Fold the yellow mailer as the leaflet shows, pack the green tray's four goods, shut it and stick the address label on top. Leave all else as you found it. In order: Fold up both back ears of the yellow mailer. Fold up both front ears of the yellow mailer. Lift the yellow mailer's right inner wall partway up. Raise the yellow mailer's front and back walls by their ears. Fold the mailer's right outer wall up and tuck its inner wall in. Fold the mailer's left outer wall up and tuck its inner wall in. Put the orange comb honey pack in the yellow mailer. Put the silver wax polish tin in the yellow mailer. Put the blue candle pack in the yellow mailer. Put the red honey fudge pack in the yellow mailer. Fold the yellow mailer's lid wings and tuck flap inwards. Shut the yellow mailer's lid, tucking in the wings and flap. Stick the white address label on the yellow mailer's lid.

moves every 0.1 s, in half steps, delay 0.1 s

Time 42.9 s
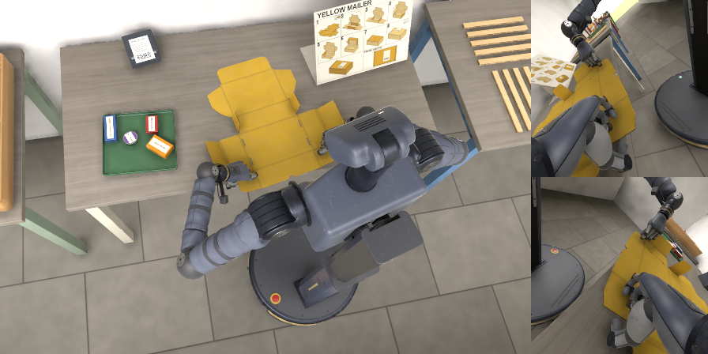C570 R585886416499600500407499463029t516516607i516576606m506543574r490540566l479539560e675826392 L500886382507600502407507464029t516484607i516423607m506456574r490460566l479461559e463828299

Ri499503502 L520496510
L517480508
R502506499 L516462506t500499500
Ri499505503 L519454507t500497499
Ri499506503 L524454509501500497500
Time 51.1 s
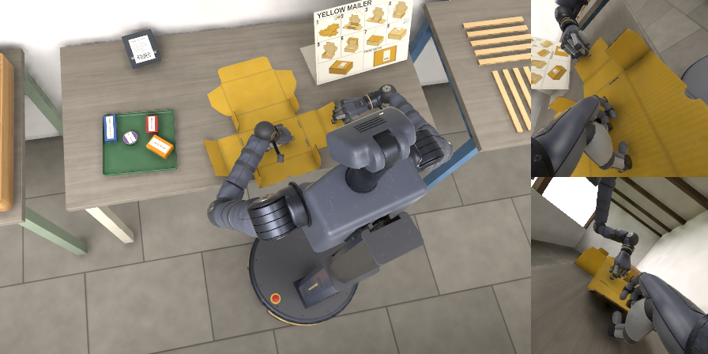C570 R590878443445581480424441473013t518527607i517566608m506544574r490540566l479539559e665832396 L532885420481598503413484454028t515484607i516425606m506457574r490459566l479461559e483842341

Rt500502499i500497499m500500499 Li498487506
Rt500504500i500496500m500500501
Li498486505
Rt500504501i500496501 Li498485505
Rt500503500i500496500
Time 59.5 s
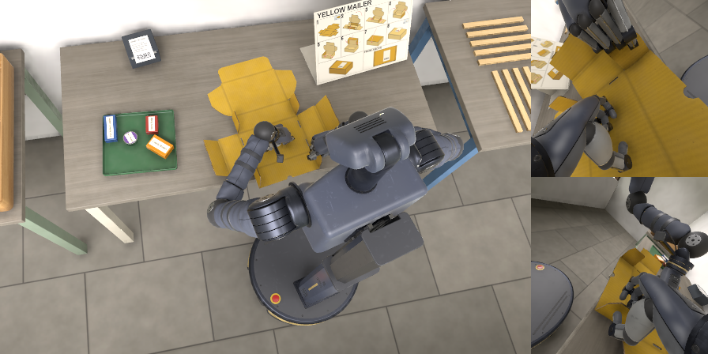C570 R570872404491600498406491466010t517529607i518564608m507543570r490540566l478539559e672826397 L532885420481598503413484454029t515484607i516423607m506457574r490459566l479461559e483842341

Ri501495500
Rt501502500i501495500
Ri501495500
Rt500503500i500495500
Rt499504500i500495500
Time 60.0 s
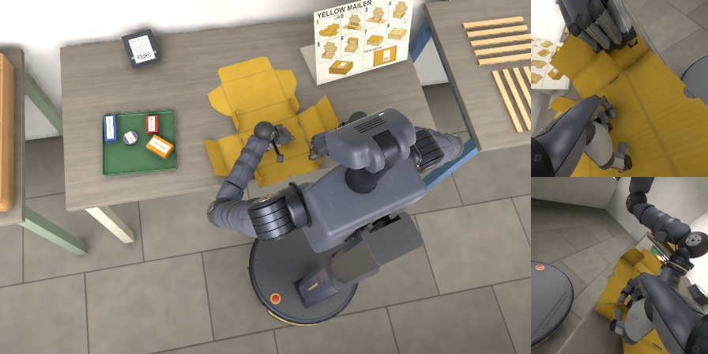C570 R570872404491600498406491466002t518533607i519557608m507543570r490540566l478539559e672826397 L532885420481598503413484454029t515484607i516423607m506457574r490459566l479461559e483842341

Ri501495499
Rt500500499i500499499
R502510504t501503497i501497497m500500503r500500499l501500499
Rt501509494i501492495m500500501r500500497l501500498
Rt502515491i503488492m500501498l501500497
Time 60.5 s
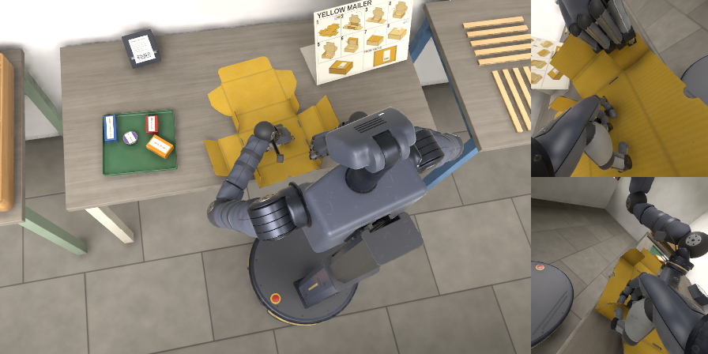C570 R570872404491600498406491466000t518535606i520551606m507543570r490540565l479539559e672826397 L532885420481598503413484454029t515484607i516423607m506457574r490459566l479461559e483842341

Rt502515491i502489492m500500497r500500497
Rt502517491i501487492m500500497r500500497l501500497
Rm500500497r500500497
Rm500500497r500500497l500500498
Rm500500497r500500497l500500498
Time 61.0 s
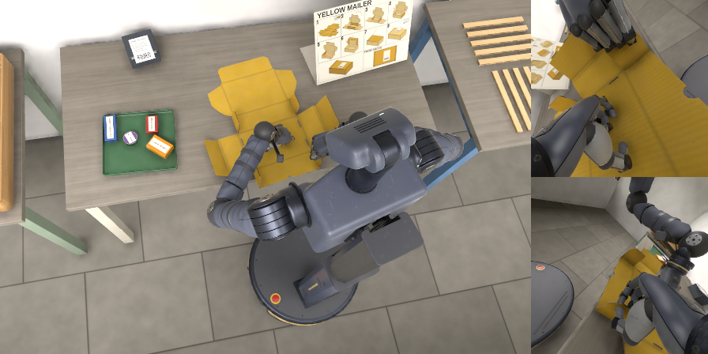C570 R570872404491600497406491466000t517536606i520550606m507544566r490540561l479539555e672826397 L532885420480598503413484454029t515484607i516423607m506457574r490459566l479461559e483842341

R497504512
R491496524497500499500m500501499r500501498l500501498
R485490538497502499500
R482490546495502498500
R482492546i503486489r499501499l500501499
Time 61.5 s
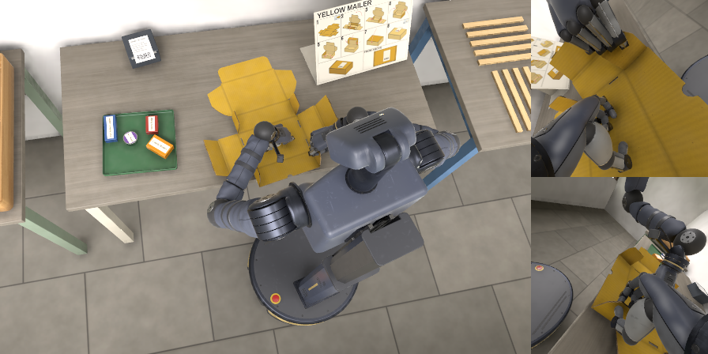C570 R568870408492600496406491467000t519537606i519551608m507545563r491541557l479540552e670827399 L532885420480598503413484454029t515484607i516422607m506457574r490459566l479461559e483842342

R483494548497500499500
R484500550497500499500
R484506550497500499500r500502499l500501499
R484512547497500499500 Li499487505
R486516546497500499500 Li499488505
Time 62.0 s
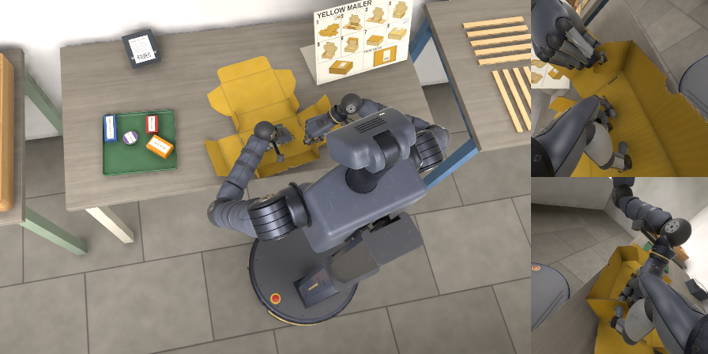C570 R564868418493599493406491467000t519537605i520551607m507545563r490542556l478542551e663828406 L532884420480598503413484454030t515484607i516421607m506457574r490459566l479461559e483842342

R487522544497500499500
R486526542495500498500
R487530539
R489532534497500499500 Li499489506
R492528526t500508496i501492494
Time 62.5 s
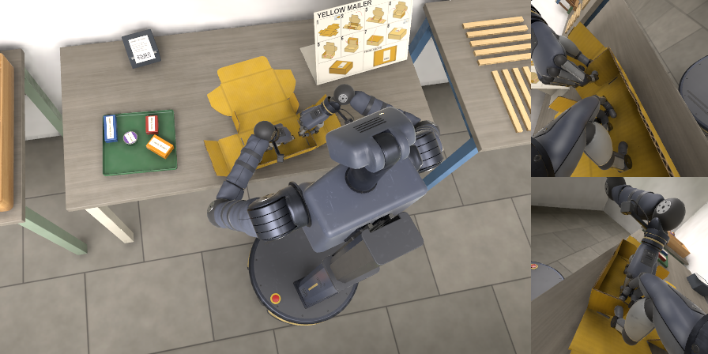C570 R560873428494599489406491467000t519537605i520551607m507545563r490543556l478542551e656830410 L532885420480598503413484454030t515484607i516421607m506457574r490459566l479461559e483842342

R496516515t501500500i500499500
Rt500498500i499502500
Rt500497501i499503501
Rt500496500i499504500
Rt500492500i499511500m500500502r500499502l500499501
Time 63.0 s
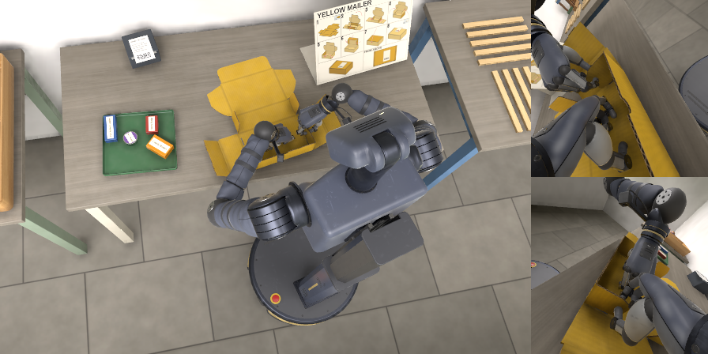C570 R560876430494599489406491467000t519534606i519553608m507545563r490543556l478542551e653831410 L532884420480598503413484454029t515484607i516422607m506457574r490459566l479461559e483842342

Rt498492499i498513500m500497505r500497503l501498505
Rt498494500m499499508r500498506l500499504
Rt499499501i499505500m499500512r500499504l501498504
Rm499501512l501499504
Rm500501511r500500502l501499504 Li499489506
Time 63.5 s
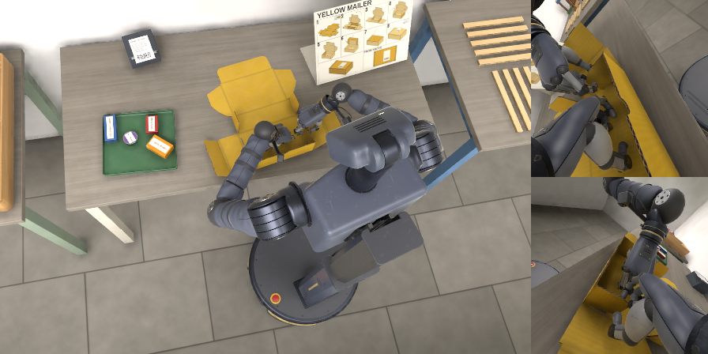C570 R559875431494599489406491467013t517527606i517567608m506544571r490540561l478539556e653831411 L532884420481598503413484454029t515484607i516422607m506457574r490459566l479461559e483842342

Rm500501508r500500502
R499488507r500500502
R493450528r500500502l500500501
R482432557m500500503r500500502 Li499489505
R473446579m500500499r500500502
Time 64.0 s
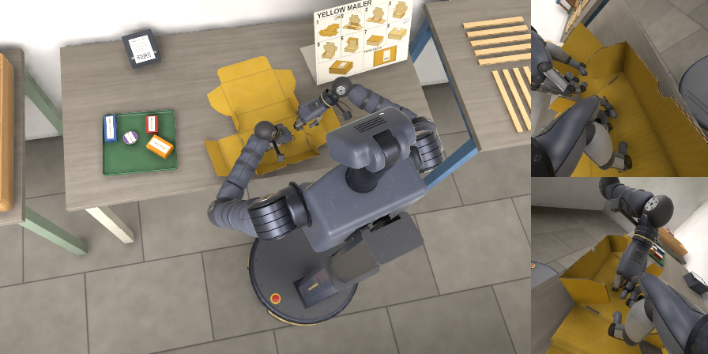C570 R558868435494599489406491467014t518527606i517567608m506545580r490540565l479539559e652830413 L532884420480598503413484454029t515484607i516423607m506457574r490459566l479461559e483842342

R468470592m500499498 Li499488505
R468484601
R470498600m500499498
R470514596m500499498
R478518570m500499498
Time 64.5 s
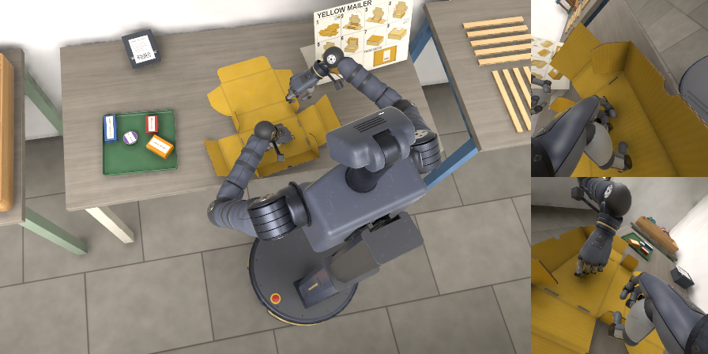C570 R550862460494599488406491467013t518527606i517567608m506543578r490540566l479539560e636824426 L532884420480598503413484454029t515484607i516422607m506457574r490459566l479461559e483842342

R489512534m500500498
hold
hold
R499522503500498500500m500500499
R496540506
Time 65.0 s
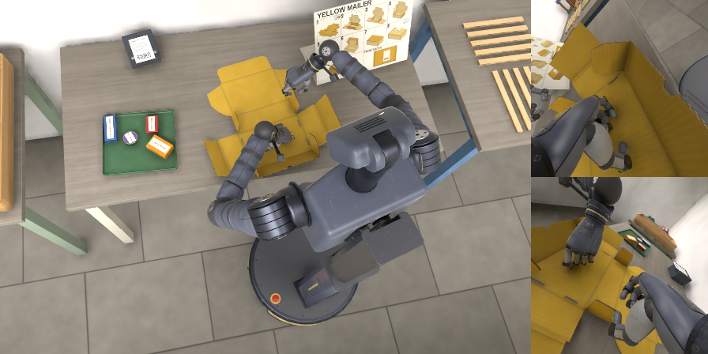C570 R548865467494599489406491467013t518527606i517567608m506543575r490540566l479539560e629822430 L532884420480598503413484454029t515484607i516422607m506457574r490459566l479461559e483842342

R495544504
R499536503
R501522502
Li499488505
hold
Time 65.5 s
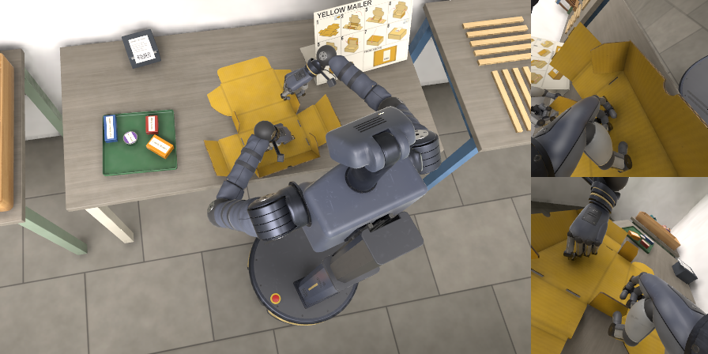C570 R548873467494599489406491466013t518527606i517567608m506543575r490540566l479539560e626824428 L532884420481598503413484454029t515484607i516422607m506457574r490459566l479461559e483842342

Rt500504500i500496500
Rt500505500i500495500
Ri501495500
Ri501495500
Rt500501500i501495500
Rt500501500i500495500
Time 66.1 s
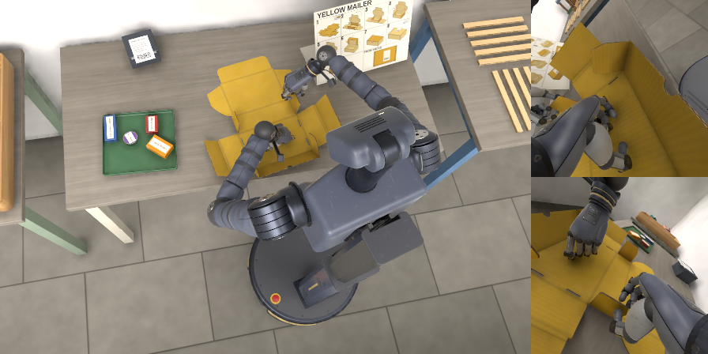C570 R548873467494599489406491466005t518532606i518561608m506543575r490540566l479539560e626824428 L532884420481598503413484454029t515484607i516422607m506457574r490459566l479461559e483842342

Rt500503500i500495500
Rt500504500i500495500 Li499487505
Rt500499500i501495500
Rt500499499i500499499
Rt501504497i501497497m500500498r500500499l500500499
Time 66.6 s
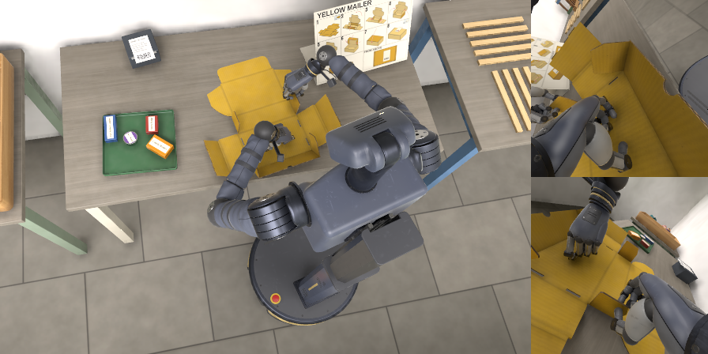C570 R548873467494599489406491466000t518534607i519554608m506543575r490540566l479539560e626824428 L532884420481598503413484454029t515484607i516422607m506457574r490459566l479461559e483842342

Rt501512494i502491494m500500497r500500497l501500498
Rt502517491i503487491m500500497l501500497
Rm500500497r500500497
Rt501514493i502490495m500500497r500500497l501500497
Ri502490494m500500497r500500497
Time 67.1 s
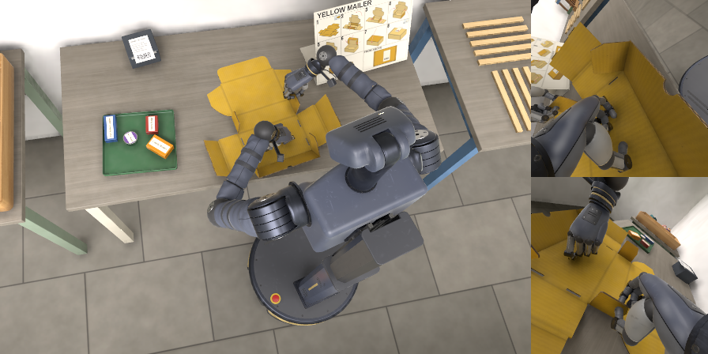C570 R548873467495599489406491466000t518536605i520550605m506544572r490540563l479539557e626824428 L532884420481598503413484454029t515484607i516422607m506457574r490459566l479461559e483842342

Rt501515492m500500497r500500497l500500498
Ri502489493m500500497r500500497l500500498
hold
R500502500t502516490i503489492m500500497r500501498l500501498
R501496488505500502500t502517490i503488492m500500497
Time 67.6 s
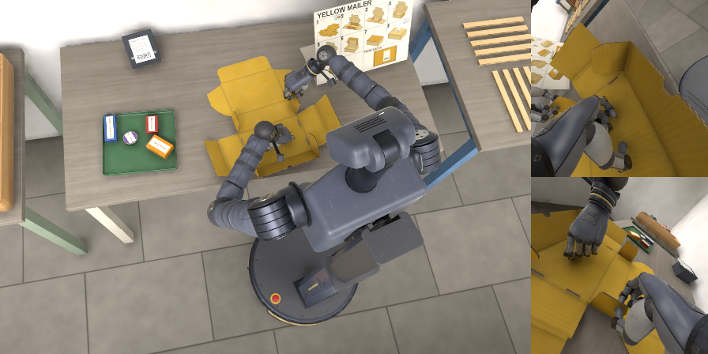C570 R548873467495599489406491466000t518536606i520550606m506545569r491540559l479539553e626824428 L532884420481598503413484454029t515484607i516422607m506457574r490459566l479461559e483842342

R504490476511500504500i503488491m500500497r499501498
R507488468513500505500m500500497r499501499l500501499
R510490464513500505500
R511492462513498505500
R511496462513498505500t503516490m500500498r500502499l500501499
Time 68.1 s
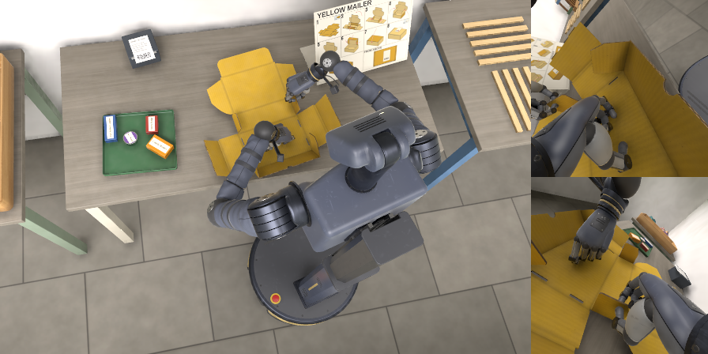C570 R548870462492600497407491465000t517536606i519551607m506545564r490541557l478540552e635827425 L532884420481598503413484454029t515484607i516422607m506457574r490459566l479461559e483842342

R513500461513500505500
R514504460511500506500
R513508463511498506500
R513512463511498506500
R513518463511500506500
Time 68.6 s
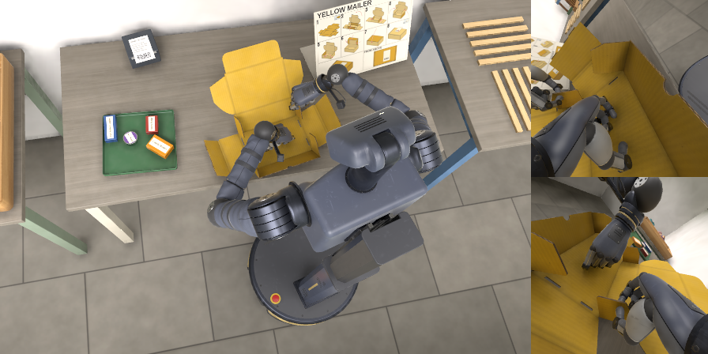C570 R552868453486598512407491464000t516537605i519551607m506545562r490543556l478542551e646829418 L532884420481598503413484454029t515484607i516422607m506457574r490459566l479461559e483842342

R513522465513500505500
R513524467512498503500
R512528468511498504500t504515492i503486489
R511532471511500504500
R509530476511500504500 Li499488505
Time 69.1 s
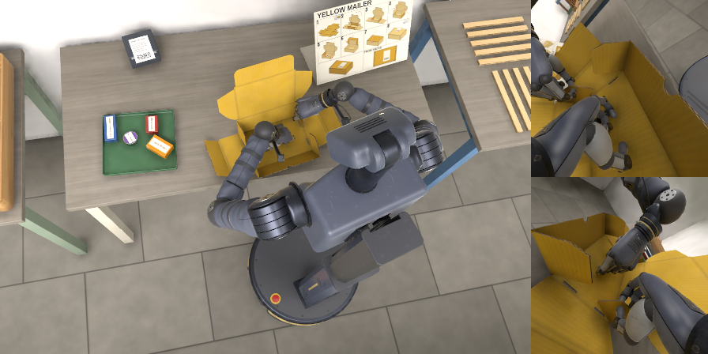C570 R555872444481595524408491463000t516537605i519552607m506545562r490543556l478542551e655831410 L532884420481598503413484454029t515484607i516422607m506457574r490459566l479461559e483842342

R505522487
hold
R500506500500498500500
Rt504514493i503485488
hold
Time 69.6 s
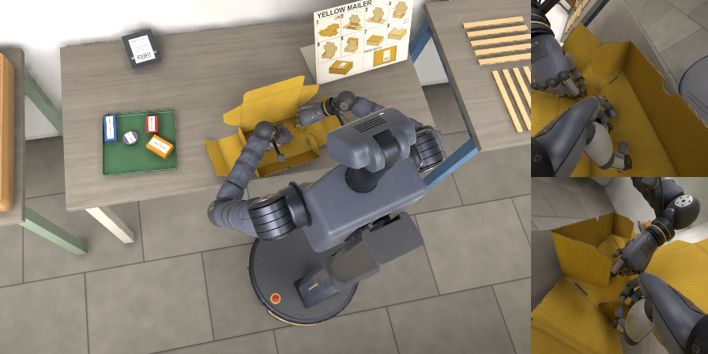C570 R556875441479593529408491462000t517537605i520551607m506545562r490543556l478542551e658832406 L532884420481598503413484454029t515484607i516422607m506457574r490459566l479461559e483842342

L496518495
L496482495
L496442495
L500412500i500498501e494488525
L498408496500502500500i501509497e493486523
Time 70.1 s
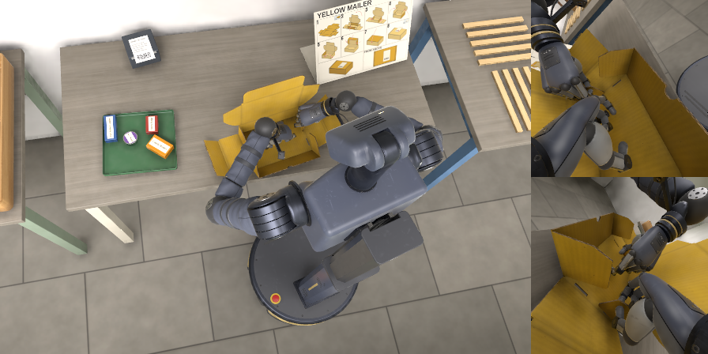C570 R556875441479593529408491462000t517537605i520551607m506545562r490543556l478542551e658832406 L532876419479598501413481454035t515484607i515411612m506457574r490459566l479461559e482841343

R500506500 L488438484510506493500i501510496
L473470471519510484500i501507497
L465486463524512480500i500503498
L467488462526512479500
L470486463526512479500
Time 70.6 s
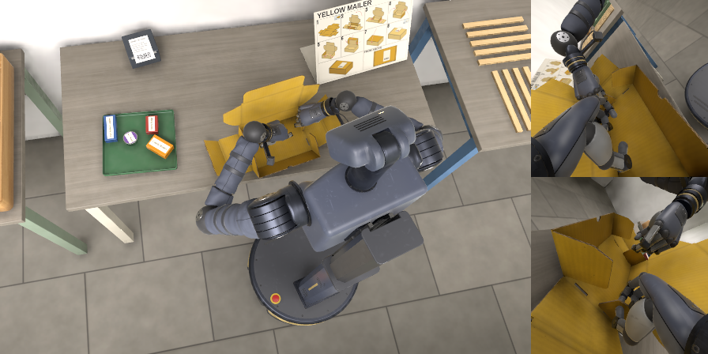C570 R556875441479593529408491462000t517537605i520551607m506545562r490543556l478542551e658831406 L527863414491598517408498460029t515484607i516422608m506457574r490459566l479461559e474839335

L470484463524512480500
L470484463524512480500
Rt504514494i504485487 L469484462523512478500
L471482461523512478500
L471482463526512479500e484470424
